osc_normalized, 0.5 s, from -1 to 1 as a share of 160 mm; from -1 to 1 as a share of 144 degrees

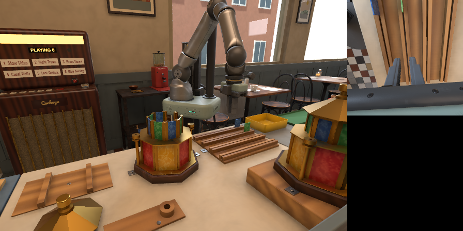R 287 356 130, 0 0 -100, 60 80 0, 16. Base. Camera 1059 485 362, -84 -45 -32, -47 89 -2

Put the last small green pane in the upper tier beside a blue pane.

[-0.449, 0.353, -0.262, 0.000, 0.000, 0.000, 0.72, 0.000, 0.000, 0.000]
